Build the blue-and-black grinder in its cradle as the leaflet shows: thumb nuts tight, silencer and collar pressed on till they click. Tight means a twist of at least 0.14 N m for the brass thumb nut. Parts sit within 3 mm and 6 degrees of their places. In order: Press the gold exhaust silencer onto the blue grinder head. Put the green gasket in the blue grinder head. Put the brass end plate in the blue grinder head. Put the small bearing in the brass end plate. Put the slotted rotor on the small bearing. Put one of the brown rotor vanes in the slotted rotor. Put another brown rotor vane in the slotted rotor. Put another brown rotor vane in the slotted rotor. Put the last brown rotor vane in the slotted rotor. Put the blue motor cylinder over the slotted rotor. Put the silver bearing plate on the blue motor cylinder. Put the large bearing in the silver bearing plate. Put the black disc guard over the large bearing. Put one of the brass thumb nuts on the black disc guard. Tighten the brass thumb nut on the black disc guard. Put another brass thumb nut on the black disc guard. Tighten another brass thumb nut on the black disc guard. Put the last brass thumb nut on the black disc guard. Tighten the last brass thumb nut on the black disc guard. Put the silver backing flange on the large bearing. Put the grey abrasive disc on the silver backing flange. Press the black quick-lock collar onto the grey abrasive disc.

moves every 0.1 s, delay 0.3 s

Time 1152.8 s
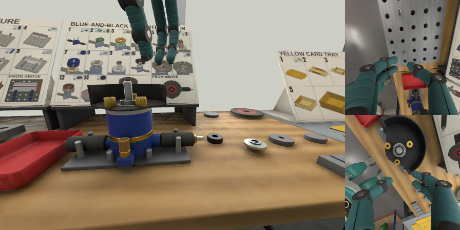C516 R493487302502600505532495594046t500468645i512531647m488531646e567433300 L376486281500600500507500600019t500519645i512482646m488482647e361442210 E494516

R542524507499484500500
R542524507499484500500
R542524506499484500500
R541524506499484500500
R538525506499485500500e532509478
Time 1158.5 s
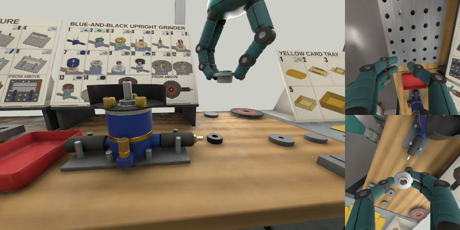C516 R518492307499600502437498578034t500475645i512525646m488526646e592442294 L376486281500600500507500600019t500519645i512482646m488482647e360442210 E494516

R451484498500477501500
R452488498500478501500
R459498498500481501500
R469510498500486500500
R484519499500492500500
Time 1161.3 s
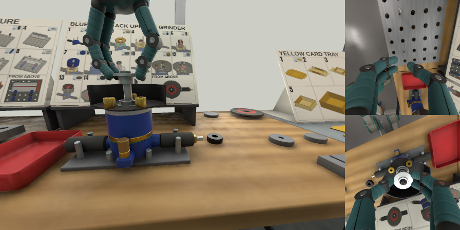C516 R477493305497600502402496521034t500474645i512525646m488526646e553443304 L376486281500600500507500600019t500519645i512482646m488482647e360442210 E494516

R500509500
R500507500
R500505500
R500503500
hold
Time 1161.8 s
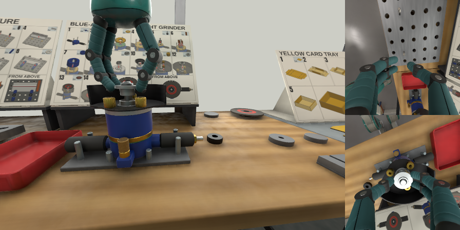C516 R477498305497600502402496521034t500474645i512525646m488526646e553446305 L376486281500600500507500600019t500519645i512482646m488482647e360442210 E494516

hold
Rt500515495i500489497m500486496
hold
hold
Rt500510497i500492498m500490497
Rt500503499i500498499m500497499
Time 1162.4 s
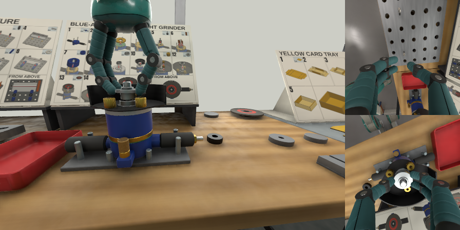C516 R477500305497600502402497521032t500475645i512524646m488525646e553447305 L376486281500600500507500600019t500519645i512482646m488482647e360442210 E494516

Rt500499500i500501500m500501500
Rt500499500i500502500m500502500
Rt500497500i500503500m500503500
Rt500497500i500503500m500503500
Rt500497500i500503500
Rm500501500
hold
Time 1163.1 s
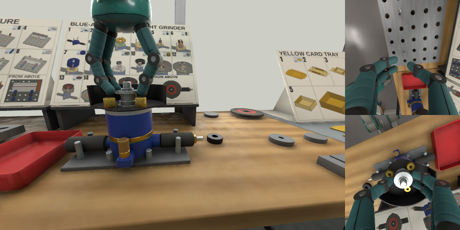C516 R477500305497600502402497521039t500472645i512527646m488529646e553447305 L376486281500600500507500600019t500519645i512482646m488482647e360442210 E494516

Rt500499500m500499500
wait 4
R500493500
R500485500
R500482500t500499500
R500484500i500501500m500501500
R500490500
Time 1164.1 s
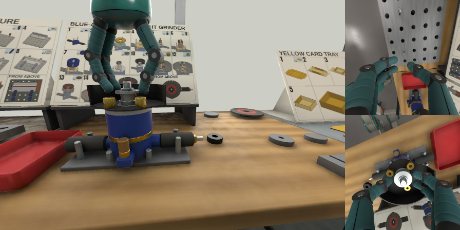C516 R477498305497600502402496521043t500469645i512529647m488530646e553446305 L376486281500600500507500600019t500519645i512482646m488482647e360442210 E494516

hold
R500500500
hold
R500498500t500496500i500504500m500504500
R504486502t500487500i500513500m500513500
R510474506t500479500i500521500m500521500e509483495
R525478514501499500500t500476500i500526500m500526500e522488496
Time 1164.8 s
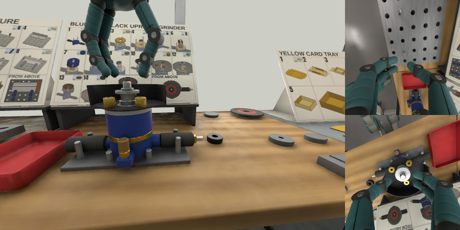C516 R477492305497600502402496521045t500469645i512530647m488530646e553443304 L376486281500600500507500600019t500519645i512482646m488482647e360442210 E494516

R539490522t500474500i500527500m500526500e534499498
R546502526499499499500t500474499i500524499m500524499e542508498
R547505527t500481499i500517499m500517499e542509496
R546510526499499499500i500512498m500513498e538511495
R546510526500498499500t500495498e538509492
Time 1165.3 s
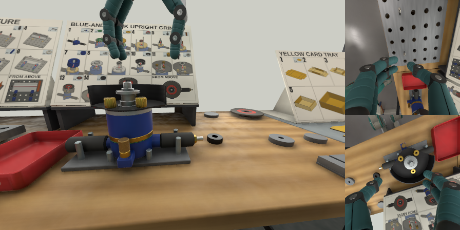C516 R487484311497600502402496521097t500443646i512557647m488557647e562440303 L376486281500600500507500600019t500519645i512482646m488482647e361442210 E494516

R547511527500498499500t500496499e537509490
R546510526t500497499e533507489
R546509526500499499500t500499500
R546509527t500501500
R546510527500499499500
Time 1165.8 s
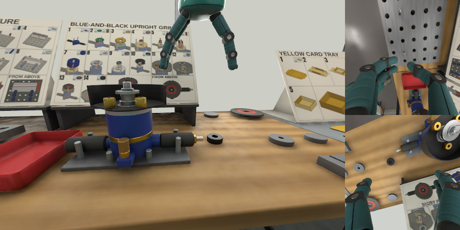C516 R511488323498600501402497518126t500424645i512576646m488577645e584445299 L376486281500600500507500600019t500519645i512482646m488482647e360442210 E494516

R546510528500498499500
R545510529
R544510530500499500500
R543510532500499499500e507504496
R542510533500499499500e501503500
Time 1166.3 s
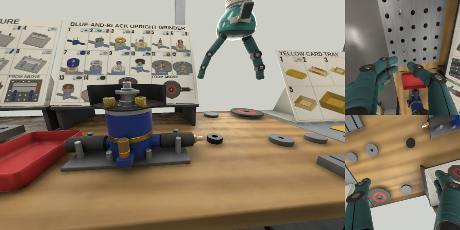C516 R539494339499600501401498515126t500422644i512576645m488577645e597449293 L376486281500600500507500600019t500519645i512482646m488482647e360442210 E494516

R539509536500498499500e494504505
R537511538
R531517536501499499500
R525522533501499499500
R518529525
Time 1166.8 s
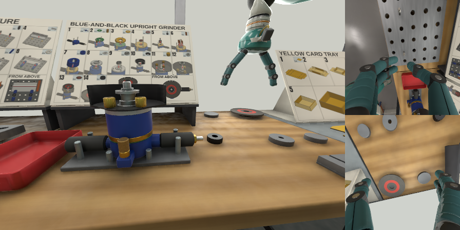C516 R563499356499600499401499513126t500422644i512576645m488577645e600452292 L376486281500600500507500600019t500519645i512482646m488482647e360442210 E494516

R511534516
R506533508
R502527503
R500516501
R499507501
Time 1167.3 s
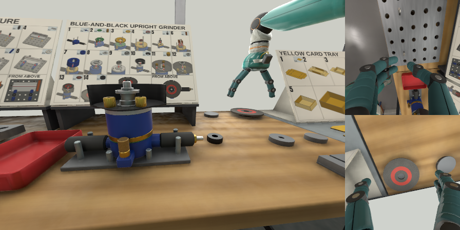C516 R576510370499600499401500512126t500422644i512576645m488577645e591459298 L376486281500600500507500600019t500519645i512482646m488482647e360442210 E494516

hold
hold
R500500500
hold
hold
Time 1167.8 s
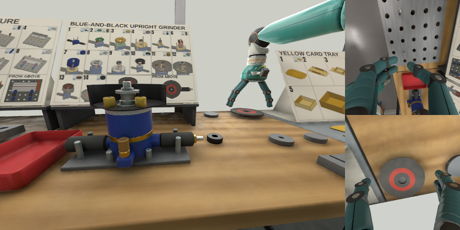C516 R577520372500600500401500512126t500422644i512576645m488577645e591464299 L376486281500600500507500600019t500519645i512482646m488482647e360442210 E494516

R501510500
R502519500
R502520500
R501514500
R500507500
hold
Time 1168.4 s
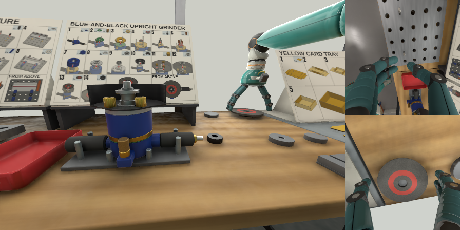C516 R578526372500600500401500512126t500422644i512576645m488577645e591466299 L376486281500600500507500600019t500519645i512482646m488482647e360442210 E494516

hold
Rt500506501i500496501m500495501
Rt500514501i500488501m500487501
Rt500512501i500489501m500488501
Rt500511500i500488500m500488500
Rt500503502i500499501m500496502
R500500500t500512504i500494503m500489504
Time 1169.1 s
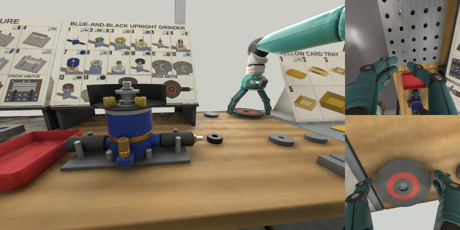C516 R578528372500600500401500512126t500428645i512572646m488572646e591467299 L376486281500600500507500600019t500519645i512482646m488482647e360442210 E494516

Rt500522506i500488505m500482506
Ri500486504m500481505
Rt500524502i500485501m500478503
hold
Ri500486501
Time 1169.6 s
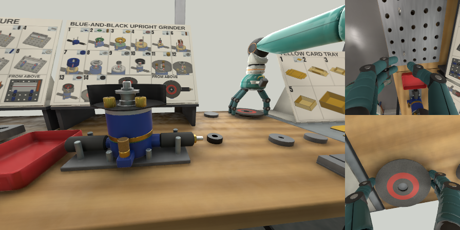C516 R578528372500600500401500512115t500434646i512562648m488568647e591467299 L376486281500600500507500600019t500519645i512482646m488482647e360442210 E494516

hold
hold
R500494500e500494500
R500488500e500490500
R500482501
R500481500
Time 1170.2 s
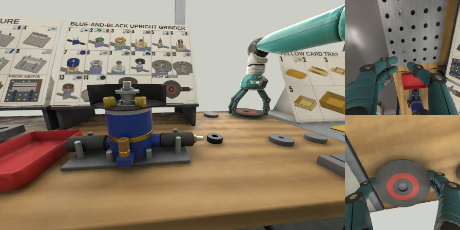C516 R578528372500600500401500512113t500434646i512561648m488567647e591467299 L376486281500600500507500600019t500519645i512482646m488482647e360442210 E494516

R500487500
hold
hold
R499485500500499500500
R497469498
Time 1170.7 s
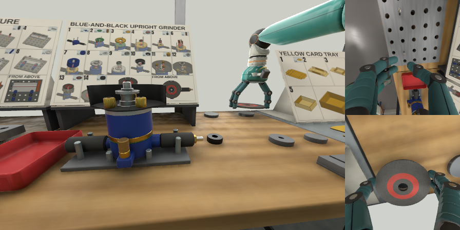C516 R578521372500600500401500512113t500434646i512561648m488567647e591463299 L376486281500600500507500600019t500519645i512482646m488482647e360442210 E494516

R492459492
R485458485500499500500
R477463478500498500500
R470472471500497500500e513484491
R466482467500497500500e513487490
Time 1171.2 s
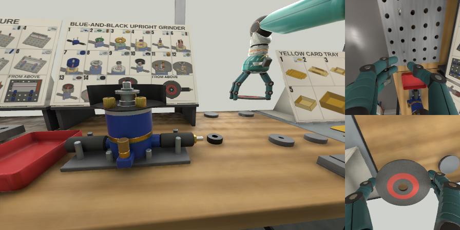C516 R576510370500600500401500511113t500434646i512561648m488567647e592458298 L376486281500600500507500600019t500519645i512482646m488482647e360442210 E494516

R463489464499497500500
R462492464499497501500
R463493465499497501500
R462494465499497500500
R461494465500497500500
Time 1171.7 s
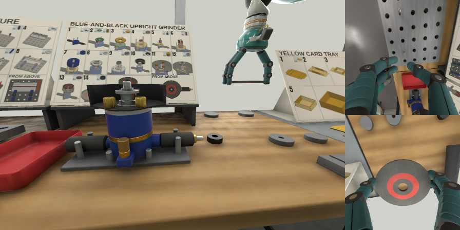C516 R559497355501600500400501505113t500434646i512561648m488567647e598451293 L376486281500600500507500600019t500519645i512482646m488482647e360442210 E494516

R460493466500496501500e490493505
R460493467499496501500e488491506
R460493469499497500500
R459493470499497500500
R458492471500496501500
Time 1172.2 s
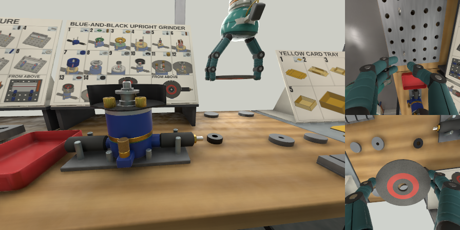C516 R538493337500600501400500499113t500434646i512561648m488567647e597449293 L376486281500600500507500600019t500519645i512482646m488482647e360442210 E494516

R458493472500496501500
R457492473500496500500
R456492475499496500500e464492511
R455492476500496500500e462490507
R455492476500497500500e459490506
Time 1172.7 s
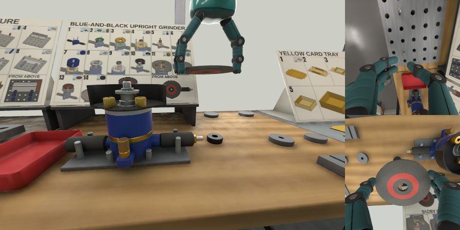C516 R515490321500600500400500493113t500434646i512561648m488567647e585446299 L376486281500600500507500600019t500519645i512482646m488482647e360442210 E494516

R455492476500497501500e457491504
R456494477500496501500
R462502481500497500500
R471511485500498500500
R485517492500498501500t500523503m500478504
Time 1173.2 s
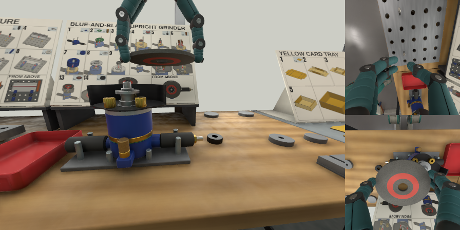C516 R490485307500600500401500486113t500434646i512561648m488567647e563441303 L376486281500600500507500600019t500519645i512482646m488482647e360442210 E494516

R496520497
R500514500
R500506500
hold
R500500500
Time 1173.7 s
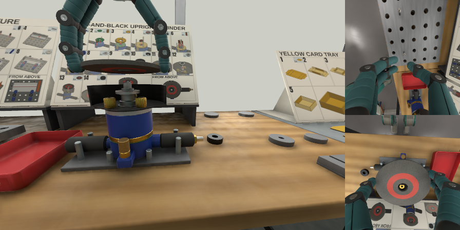C516 R477491301500600500402500482113t500434646i512561648m488567647e551444304 L376486281500600500507500600019t500519645i512482646m488482647e361442210 E494516

hold
hold
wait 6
R501506500502500500500
R501512500504500501500
R501512499504500501500
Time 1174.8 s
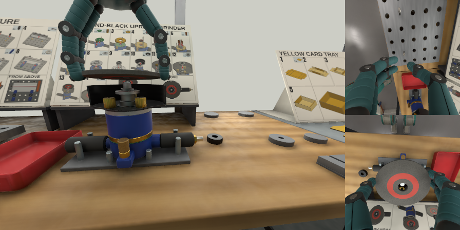C516 R477493301500600500402500482113t500434646i512561648m488567647e551445305 L376486281500600500507500600019t500519645i512482646m488482647e360442210 E494516

R501508500
R500505500501500500500
R500504500
hold
hold
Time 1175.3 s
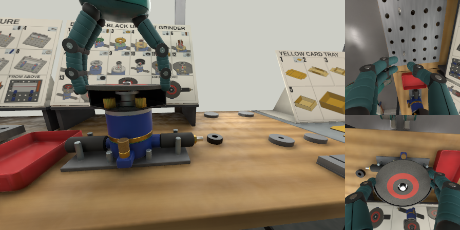C516 R477498301499600505402500482113t500434646i512561648m488567647e552446305 L376486281500600500507500600019t500519645i512482646m488482647e360442210 E494516

hold
R500500500t500512502i500493501m500489502
Rt500499500i500500501m500500501
Rt500498500i500502500m500502500
Rt500497500i500503500m500503500
Rt500497500i500503500m500503500
Rt500495500i500505500m500504500
Ri500506499m500501500
Rt500498500i500505499
hold
Ri500502499
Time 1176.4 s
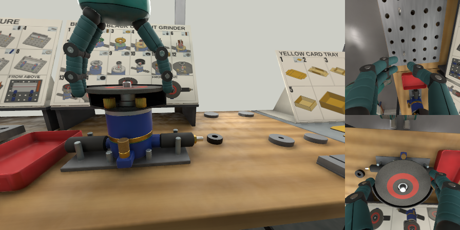C516 R477499301499600505402500482125t500428646i512567648m488573647e552447305 L376486281500600500507500600019t500519645i512482646m488482647e360442210 E494516

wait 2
R500494500i500501500e499492498
R500487500i500501500
R500484500
R500486500
R500491500
hold
